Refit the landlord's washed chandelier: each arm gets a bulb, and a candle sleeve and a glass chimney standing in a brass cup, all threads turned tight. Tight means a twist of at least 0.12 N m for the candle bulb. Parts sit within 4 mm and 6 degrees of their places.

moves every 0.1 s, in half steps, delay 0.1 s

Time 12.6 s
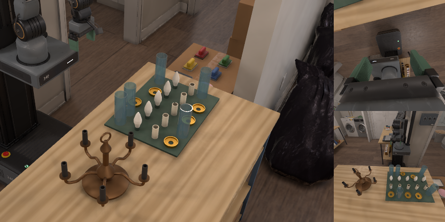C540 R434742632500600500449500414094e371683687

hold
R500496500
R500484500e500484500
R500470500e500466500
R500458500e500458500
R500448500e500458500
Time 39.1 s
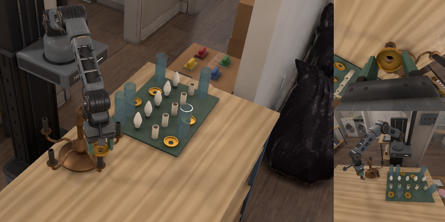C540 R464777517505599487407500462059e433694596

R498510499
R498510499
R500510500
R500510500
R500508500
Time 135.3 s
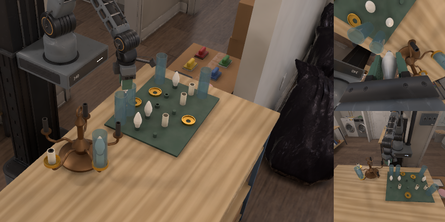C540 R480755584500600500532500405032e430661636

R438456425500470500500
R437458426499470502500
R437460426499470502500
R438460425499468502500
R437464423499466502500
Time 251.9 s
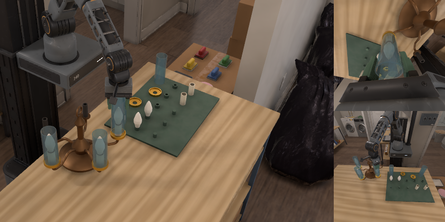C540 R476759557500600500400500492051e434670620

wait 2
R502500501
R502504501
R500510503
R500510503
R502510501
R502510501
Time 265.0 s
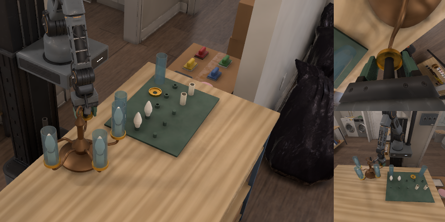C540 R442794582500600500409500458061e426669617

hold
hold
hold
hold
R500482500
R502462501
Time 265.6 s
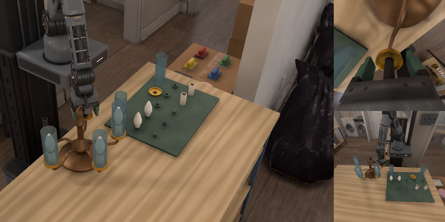C540 R442794582500600500409500458076e426669617

R505440504500498500500
R510426506500496500500
R529422515500488500500
R550426525502480501500
R572444536502474501500
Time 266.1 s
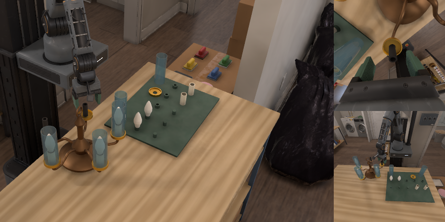C540 R445778584500600499411500454076e421661631

R584464544501468498500
R591482548501466498500
R595494549500466500500
R597504550500466500500
R597510550501468498500
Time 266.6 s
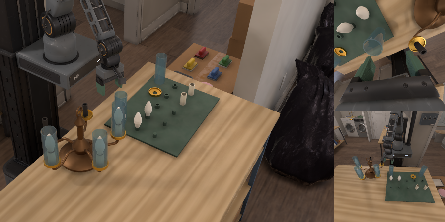C540 R468768596500600499429499430076e426659639

R597512550501470498500
R597510550501472498500
R595510552501474498500
R595512552501474498500
R595514549500476500500
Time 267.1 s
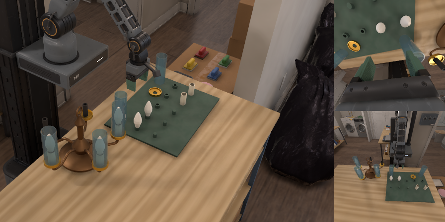C540 R497771611500600500453500412076e443666641

R595516549500478500500
R595520549501480498500
R594522551501482498500
R594528551501482498500
R592534549501484498500
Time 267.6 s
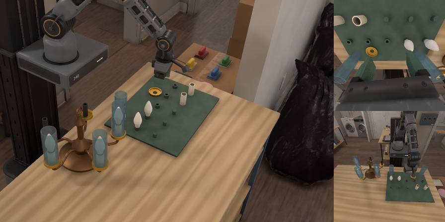C540 R524775624500600500471500404076e460677644

R585542546500486500500
R576548540500488500500
R557556529500490497500
R537560519500494497500
R519552509
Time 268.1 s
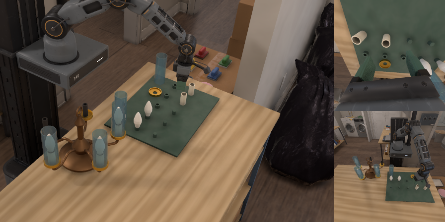C540 R544788634500600500483500402076e474694648

R506540502
R500522500
hold
hold
hold
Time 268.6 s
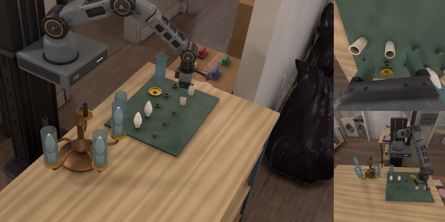C540 R545795635500600500483500401076e476698648

hold
R501512496500500500469
R502526494
R501538496
R498542499
R500534500
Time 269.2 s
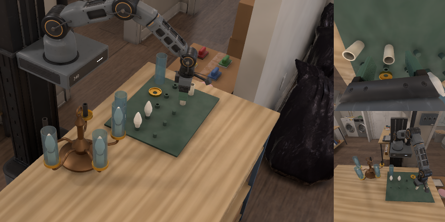C540 R545802634500600500483500401063e478703647

R500524500
R500512500
hold
hold
R500500500500500500476
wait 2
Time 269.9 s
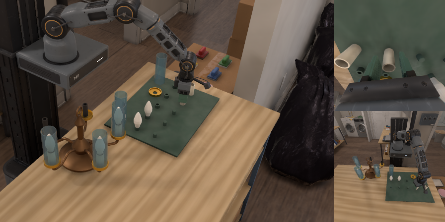C540 R545806634500600500483500401045e479705647

hold
hold
hold
R500496500
R500480500
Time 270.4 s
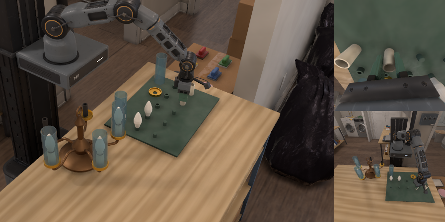C540 R545806634500600500483500401026e479705647

R498462499500500500495
R494442498
R490426494
R468422482502504501500
R446428471502510501500
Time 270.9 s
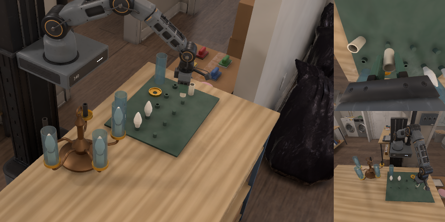C540 R543791633501600500483500402026e475696647

R428436464500512500500
R421444460500512500500
R416452456500514503500
R413458453500516503500
R411464453499518502500
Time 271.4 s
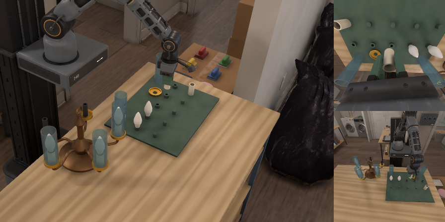C540 R522775623500600500471500404026e459676644

R411466453499518502500
R411468453502520501500
R409470452502522501500
R409472452499524502500
R409472452499524502500
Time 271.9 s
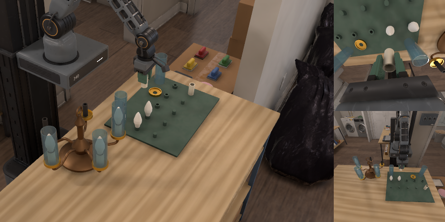C540 R495765609501600500451501413026e437662642

R408474451499526502500
R408476451499528502500
R408478451502530501500
R406482449502532501500
R406486449499534502500
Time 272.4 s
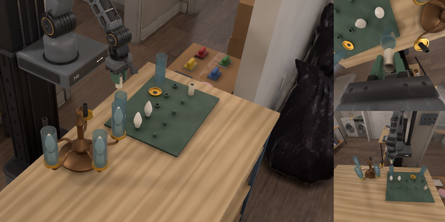C540 R469759596501600501429501429026e421657644

R406490449499534502500
R409500452500534503500
R415512454500532503500
R432528462499526502500
R452540473499518502500
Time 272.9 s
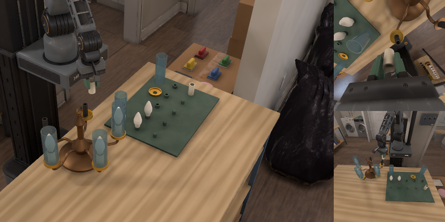C540 R446760584501600500412501453026e415657642

R475542486499510502500
R491536495
R498520499
hold
hold
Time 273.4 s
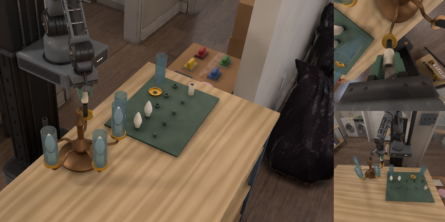C540 R442768582500600500410500457026e417658637

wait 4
R500502500
R500506500
R500510500
R500512500
R500512500
R500510500
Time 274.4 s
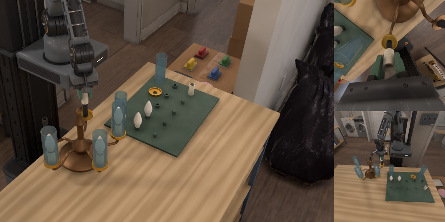C540 R442770582500600500410500457026e417658636

R500510500
R500512500
R500512500
R500508500
hold
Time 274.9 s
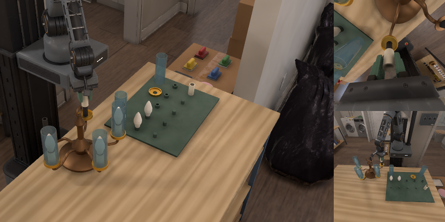C540 R442773582500600500410500457026e419659633

hold
R500518500
R500538500
R500548500
R500548500
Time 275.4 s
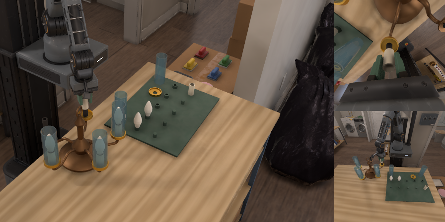C540 R442777582500600500410500457026e420661630

R500540500
R500526500
R500510500
R500502500
hold
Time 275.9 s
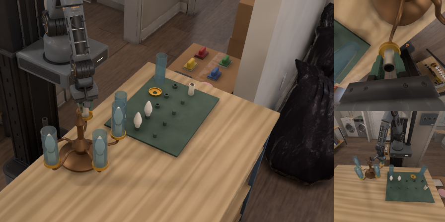C540 R442786582500600500410500457026e423665624

hold
R500502500500500500520
hold
hold
hold
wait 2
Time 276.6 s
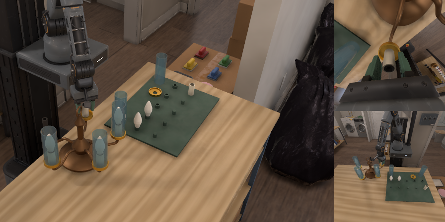C540 R442786582500600500410500457046e423665623

hold
hold
R500480500500500500507
R500458500
R503440503
R510432504500496500500
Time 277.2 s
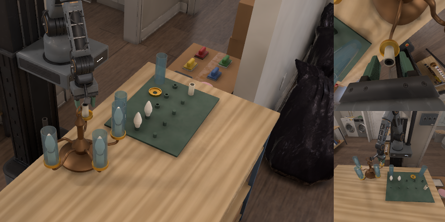C540 R442780582500600500410500457052e422663627

R530438511500484500500
R552454519502474501500
R565470526502468501500
R570482527500464500500
R571490528501464498500
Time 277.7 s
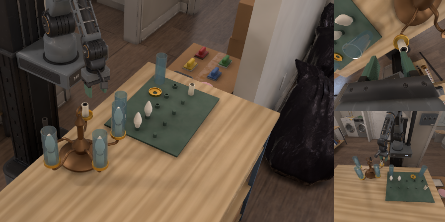C540 R455767587500600500421500439053e420658638

R574496528501464498500
R577500530500462500500
R580502530500462500500
R580506530501464498500
R581510532501464498500
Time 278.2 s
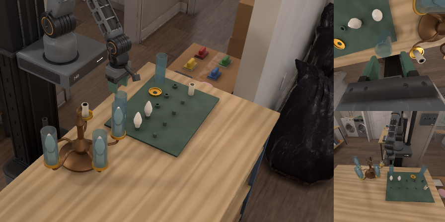C540 R478766596500600500450500413053e430661638

R586516533501464498500
R589522533500464500500
R586536533500466500500
R577550530501470498500
R555560519500480497500
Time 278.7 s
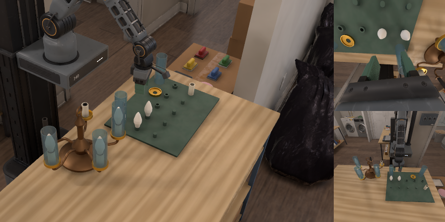C540 R501774604499600500481500402053e446669636

R533562511500488497500
R514552505
R504540501
R498522499
R498506499
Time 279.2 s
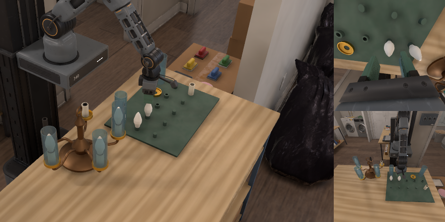C540 R506787606500600500486500401053e454676634

hold
hold
hold
R499520502
R497542503
R499560502
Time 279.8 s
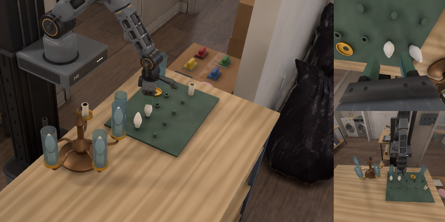C540 R506788606500600500486500401053e455676634

R500568500
R500558500
R500540500
R500518500
hold
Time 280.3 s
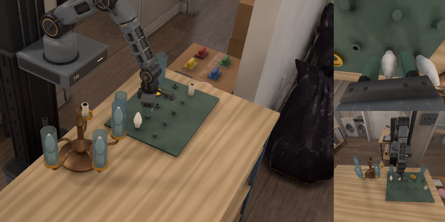C540 R506804606500600500486500401053e462686630

hold
R498500499500500500476
hold
R500500500
hold
hold
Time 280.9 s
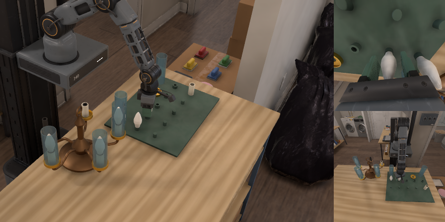C540 R506804606500600500486500401047e462686630

hold
hold
hold
R500496500500500500496
R500482500
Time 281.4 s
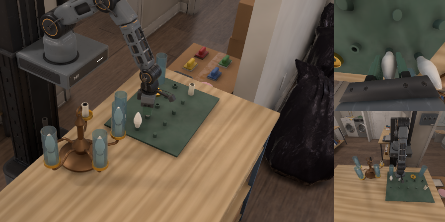C540 R506804606500600500486500401032e462686630

R500464500
R497442500
R496424499500498500500
R490412496500492500500
R484404494500486503500
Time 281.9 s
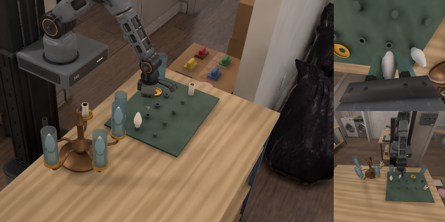C540 R505786606501600500489500401032e453675634

R477404490500480503500
R467412487500474500500
R461428484500468500500
R459444483500466500500
R458458481500466503500
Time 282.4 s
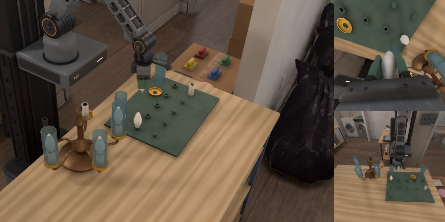C540 R495764602501600500515500401032e438664639

R456466483500466503500
R455474482500466500500
R455478482500466500500
R456484483500466500500
R456488483500464500500
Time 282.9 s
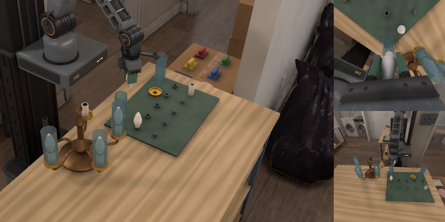C540 R484757598500600500544500410032e430660641

R455492482499464502500
R453494480499466502500
R453496480500466500500
R452498482500466500500
R452500482499466502500
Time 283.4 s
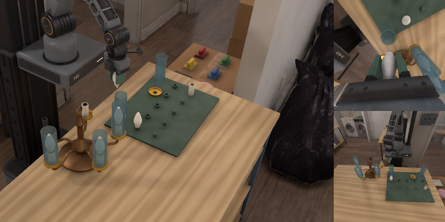C540 R470756592501600501573500432032e422657643

R452500482499466502500
R452502479500466500500
R451504481500466500500
R451506481499466502500
R451508481499466502500
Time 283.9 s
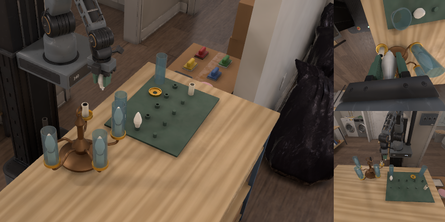C540 R456757587500600500592500460032e417656643

R449512479500466500500
R449516479500466500500
R454528483499470502500
R464538487499474502500
R478540491500484500500
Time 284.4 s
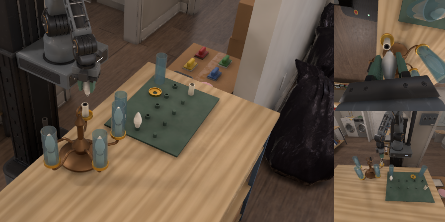C540 R444762583500600500599500487032e415657641

R493534496
R500518500
hold
hold
hold
hold
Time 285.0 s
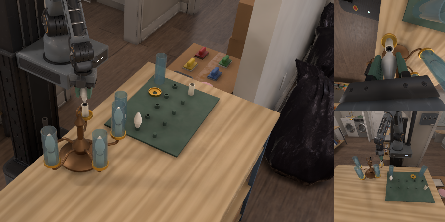C540 R442768582500600500600500491032e417658637

R500500500
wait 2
R500502500
R500508500
R500510500
R500510500
R500510500
R500512500
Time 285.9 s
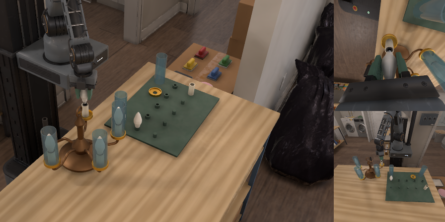C540 R442770582500600500600500491032e418659635

R500512500
R500510500
R500506500
R500500500
hold
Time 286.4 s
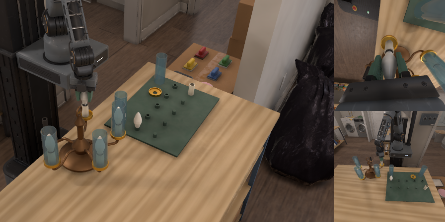C540 R442772582500600500600500491032e418659633

hold
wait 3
R498500499500506500500
R498500499500544500500
R498500499500584500500
R498502499500600500500
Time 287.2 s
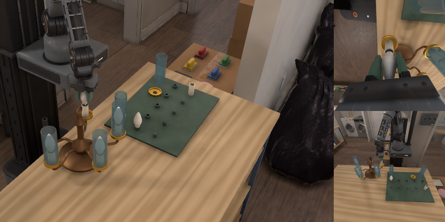C540 R442772582500600500595500468032e418659633

R498502499500602500500
R498502499500604500500
R498502499500604500500
R500502500500604500500
R500502500500604500500
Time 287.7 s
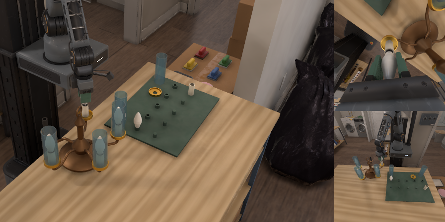C540 R442772582500600500525500403032e418659633

R500502500501604498500
R500502500501604498500
R500502500500604500500
R500502500500598500500
R500502500501574498500
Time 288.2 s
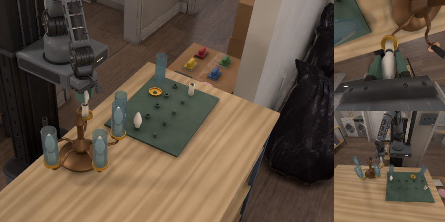C540 R442773583500600500426500433032e418659634

R500502500500548500500
R500502500500536500500
R500502500501534498500
R500502500500534500500
R500502500500538500500
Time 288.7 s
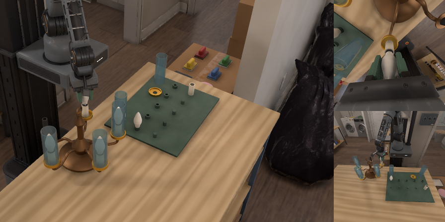C540 R442773583500600500406500466032e419659634

R500502500501562498500
R500502500501590498500
R500502500500602500500
R500502500500602500500
R501502498501602498500
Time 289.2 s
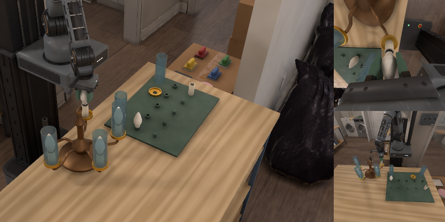C540 R442773583500600500407500536032e419659634

R501502498500604500500
R501502498498604499500
R501502498498604499500
R501502498500604500500
R500502497500602500500
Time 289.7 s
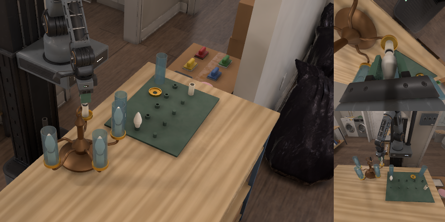C540 R442773582500600500490500600032e419660633

R500502497498602499500
R500502497500604500500
R500502497500604500500
R498502499500596500500
R498502499500560500500
